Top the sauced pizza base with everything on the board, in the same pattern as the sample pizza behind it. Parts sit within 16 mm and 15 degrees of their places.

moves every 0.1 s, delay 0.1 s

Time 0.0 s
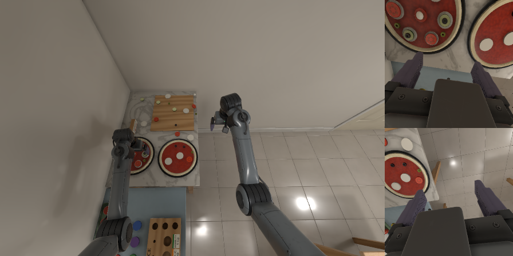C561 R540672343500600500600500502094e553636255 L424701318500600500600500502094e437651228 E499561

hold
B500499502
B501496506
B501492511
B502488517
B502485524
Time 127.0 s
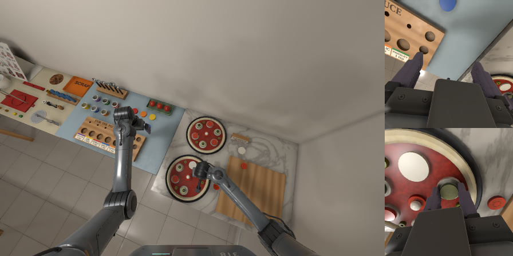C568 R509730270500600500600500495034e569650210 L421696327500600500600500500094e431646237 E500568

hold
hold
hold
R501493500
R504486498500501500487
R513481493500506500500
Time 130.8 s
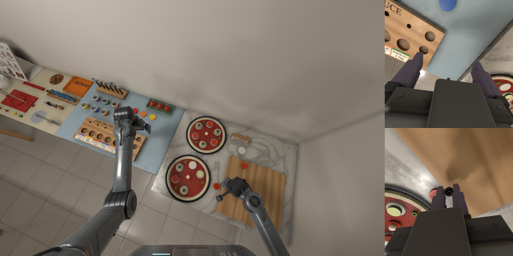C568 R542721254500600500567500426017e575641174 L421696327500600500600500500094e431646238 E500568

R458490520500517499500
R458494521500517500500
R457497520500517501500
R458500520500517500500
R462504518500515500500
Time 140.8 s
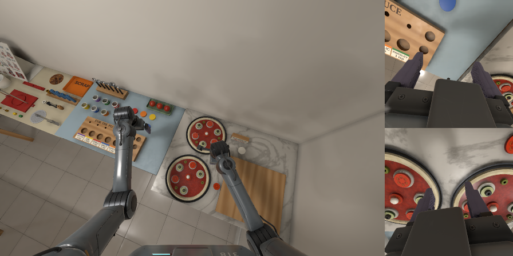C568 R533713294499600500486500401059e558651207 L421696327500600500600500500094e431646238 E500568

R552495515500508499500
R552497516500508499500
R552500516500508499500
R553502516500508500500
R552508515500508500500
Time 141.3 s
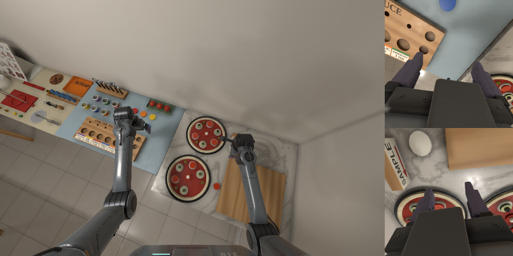C568 R562712302500600500471500404059e558651212 L421696327500600500600500500094e431646237 E500568

R548514515500508499500
R537523511500507499500
R524529507501506499500
R510527503501504499500
R502519501500502500500
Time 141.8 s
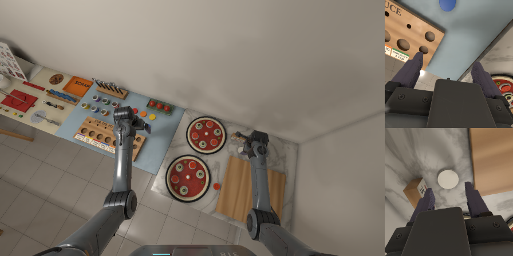C568 R579725307500600500459500409059e559650221 L421696327500600500600500500094e431646237 E500568

R500510500500501500500e504500501
hold
hold
hold
R499507500
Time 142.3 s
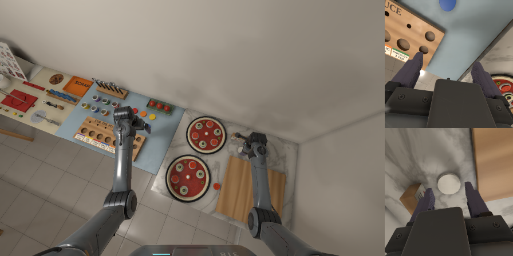C568 R579727307500600500459500409059e560650221 L421696327500600500600500500094e431646238 E500568

R499514500500501500500
R499515500
R500512501500500500489
R500509500
R500506500
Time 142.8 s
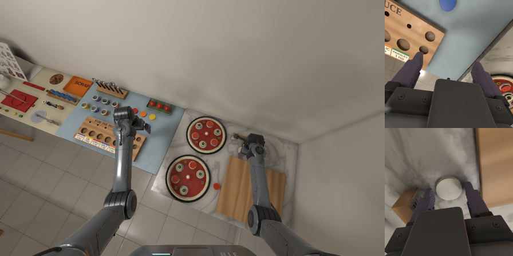C568 R579734307500600500458500409058e561650223 L421696327500600500600500500094e431646237 E500568

hold
hold
hold
R499493499
R495485496
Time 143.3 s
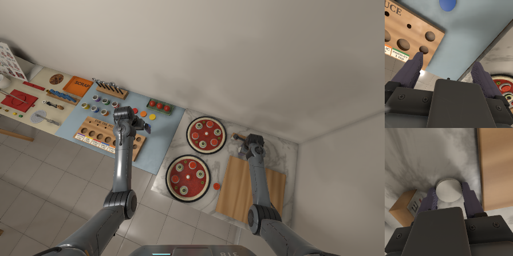C568 R578733307500600500458500409048e560650223 L421696327500600500600500500094e431646237 E500568

R485482489500502500500
R475482481500505500500
R466484475500506500500
R462487471500506500500
R461489470500506500500
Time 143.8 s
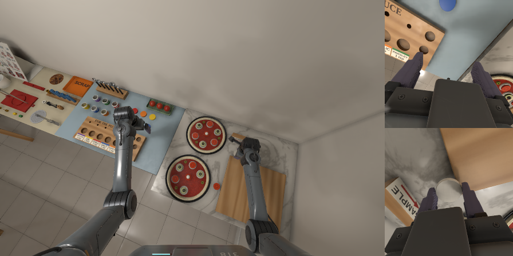C568 R564724297500600501451501413048e556651208 L421696327500600500600500500094e431646238 E500568

R460491470500506501500
R460493470499506501500
R459494470499506500500
R459495470500506500500
R460497470500506500500
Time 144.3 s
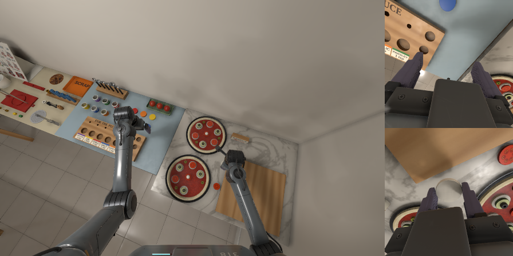C568 R541720280500600500441500419048e560649193 L421696327500600500600500500094e431646238 E500568

R460498470500506500500
R459498470500507500500
R459500470500507501500
R460502470499506501500
R460504470499506500500e508500506
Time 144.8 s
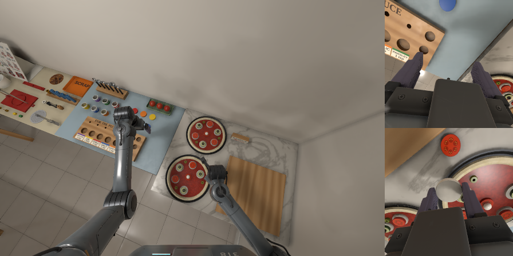C568 R519719263500600500431500427048e566648191 L421696327500600500600500500094e431646238 E500568

R461506472500506500500e504501508
R467510475500505500500e492502504
R472512480500504501500e482502499
R482513487500503501500e482500494
R491513492
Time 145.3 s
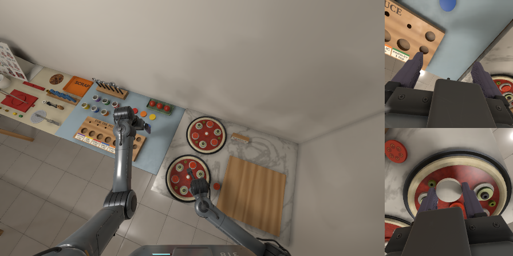C568 R502725251500600500425500434048e562649192 L421696327500600500600500500094e431646238 E500568

R497508498
R499502500500500500500
hold
hold
hold
R500507500
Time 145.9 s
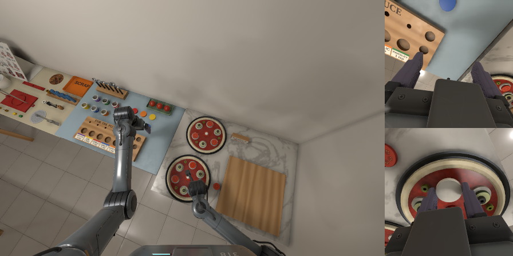C568 R502727250500600500425500434048e561649191 L421696327500600500600500500094e431646237 E500568

R500513500499500500500
R500512499
R500508500500500500505
hold
hold
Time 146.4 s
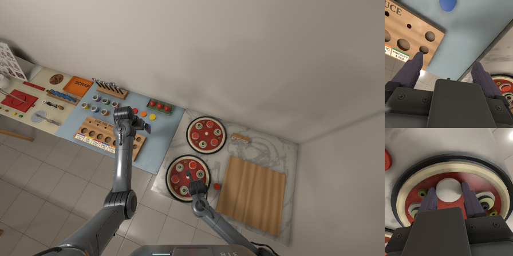C568 R502732250500600500425500434052e557648189 L421696327500600500600500500094e431646237 E500568

hold
hold
hold
R501492500
R505483500500499500495
R518479502500497500500
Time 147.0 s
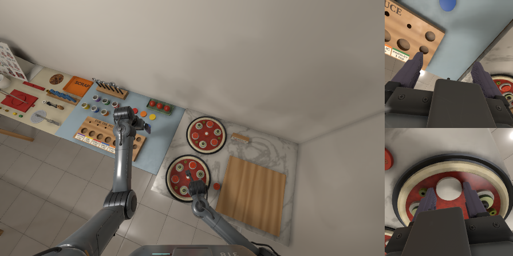C568 R503727250500600500425500433053e560649190 L421696327500600500600500500094e431646238 E500568

R533479503500495500500
R545485502500494499500
R550494503500494499500
R546503503500495500500
R538509502500496500500
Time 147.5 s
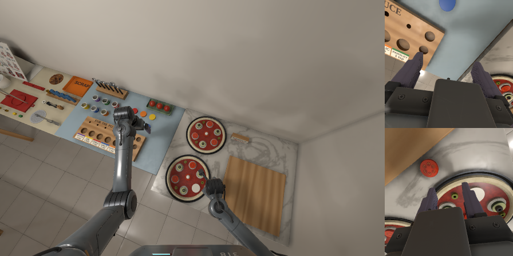C568 R525722252500600500432500427048e569645179 L421696327500600500600500500094e431646238 E500568

R526513501500497500500e490494483
R514513501500498500500e493497492
R506508500e496499497
Re499500500
hold
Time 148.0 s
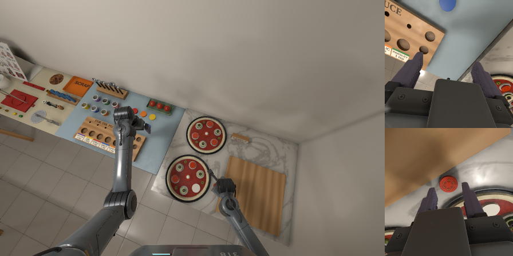C568 R533727252500600500435500424048e565643174 L421696327500600500600500500094e431646238 E500568

hold
R500507501501500500500
R500514501
R499514500
R500512500500500500490
R500508500
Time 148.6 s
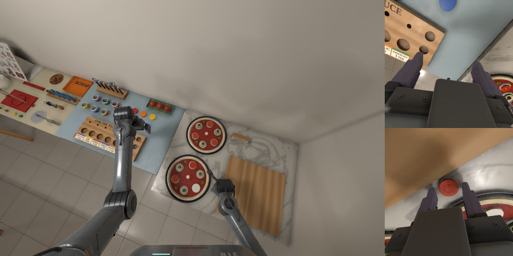C568 R533733252500600500435500424048e562643175 L421696327500600500600500500094e431646237 E500568

R500505500
hold
hold
hold
R499492499
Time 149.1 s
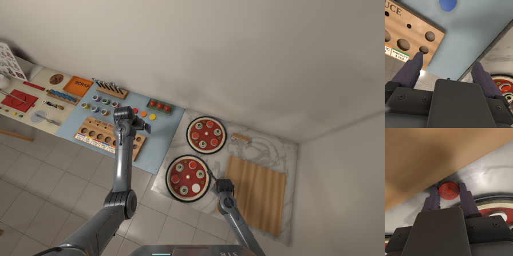C568 R533734252500600500435500424038e561643175 L421696327500600500600500500094e431646237 E500568

R495483499
R483476500
R468474499
R456479497
R451487496
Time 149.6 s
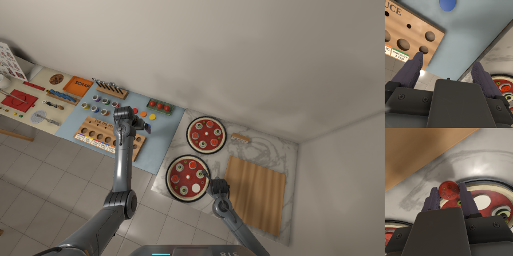C568 R520723252500600501435501424038e570646182 L421696327500600500600500500094e431646237 E500568

R453496496
R460503497
R472508497
R485510499
R494507499e495501501
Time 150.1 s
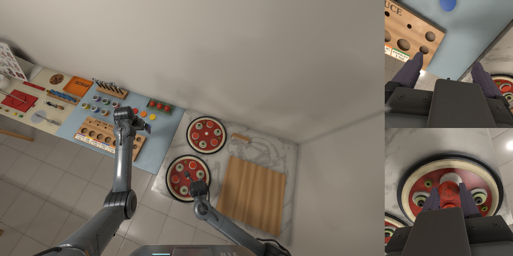C568 R502725250500600500434500424038e563649193 L421696327500600500600500500094e431646237 E500568

Re501500502
hold
hold
R500507500
R500514500499500500500
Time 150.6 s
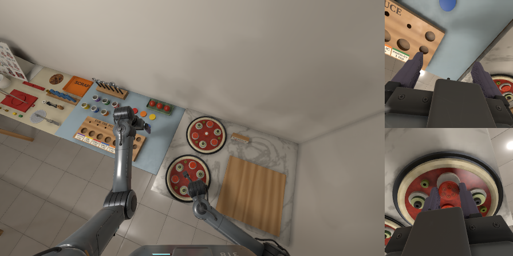C568 R502726250500600501435500424038e563649192 L421696328500600500600500500094e431646237 E500568

R500512499
R500507501500500500505
hold
hold
hold
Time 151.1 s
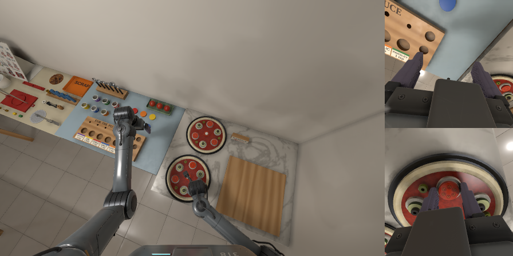C568 R502730250500600500435500424043e560649191 L421696327500600500600500500094e431646238 E500568

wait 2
R500492500
R501482500
R509471502
R518463503500500500540
R530463504500500500540
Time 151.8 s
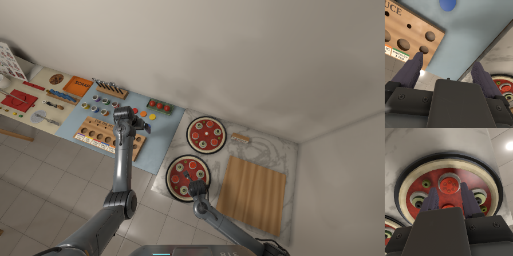C568 R504720251500600500435500424043e570649196 L421696327500600500600500500094e431646238 E500568

R540466505500500500540
R546471505500500500540
R548476506500500500540e526487481
R545482505500500500532e517488476
R539487505e510491478
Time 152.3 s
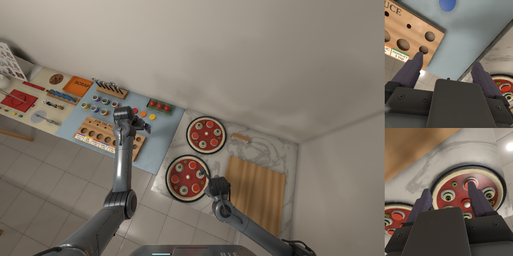C568 R527703253499600500435500424083e586643189 L421696327500600500600500500094e431646238 E500568

R529491504e505494485
R520494503e502496490
R510498502e501498496
R503500501e502499500
Re502499501
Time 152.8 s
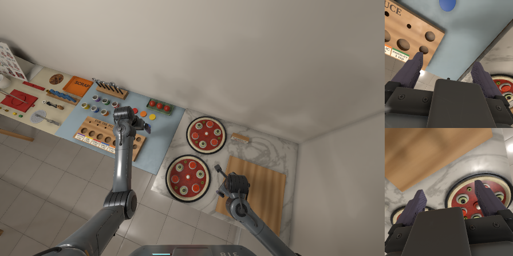C568 R539700255499600500435500424094e587642184 L421696327500600500600500500094e431646238 E500568

hold
hold
hold
hold
hold
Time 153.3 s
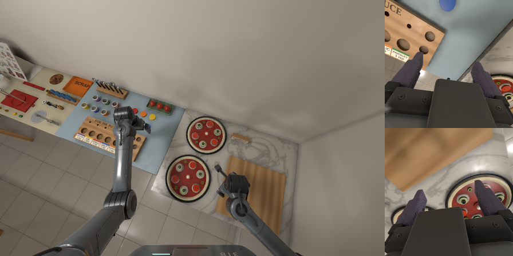C568 R539700255500600500435500424094e587642184 L421696327500600500600500500094e431646237 E500568

hold
hold
hold
hold
hold
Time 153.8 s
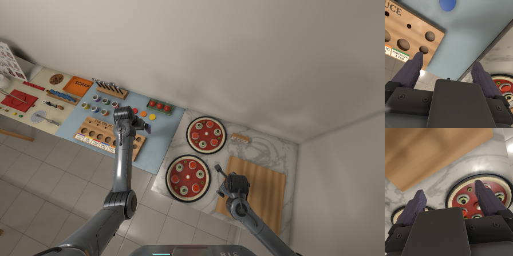C568 R539700255500600500435500424094e587642184 L421696327500600500600500500094e431646237 E500568

done
